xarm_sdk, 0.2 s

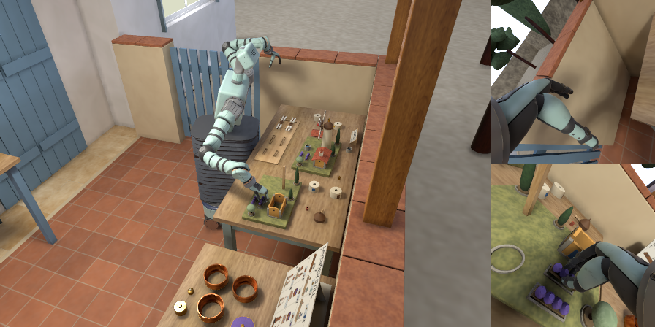R 282 -704 52, 2 5 -100, 96 -29 1, 9, tips 13 28 104, 20 48 106, 6 49 105. L 290 432 302, 0 0 -100, -71 -71 0, 81, tips 13 10 103, 18 -89 104, 3 -90 105. Base. Camera 399 -1949 1231, -12 79 -60, 99 12 -4
right.set_servo_cartesian([282.4, -703.5, 51.8, 179.5, -3.3, 73.4])
right.set_gripper_position(91)
right.move_thumb(12.5, 27.6, 104.4)
right.move_index(20.3, 48.3, 106.4)
right.move_middle(5.6, 49.5, 104.9)
left.set_servo_cartesian([290.1, 431.9, 302.3, -179.8, 0.0, -45.1])
left.set_gripper_position(850)
left.move_thumb(12.8, 10.3, 103.3)
left.move_index(17.8, -89.1, 104.2)
left.move_middle(3.4, -89.6, 105.2)
base.move(0.0, 0.0, 0.0)

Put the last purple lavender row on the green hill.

right.set_servo_cartesian([282.0, -704.1, 47.8, 179.4, -3.8, 73.9])
right.set_gripper_position(0)
right.move_thumb(14.8, 39.5, 100.5)
right.move_index(19.0, 40.7, 103.6)
right.move_middle(5.3, 46.1, 103.4)
left.set_servo_cartesian([290.4, 431.8, 302.3, -179.8, 0.0, -45.1])
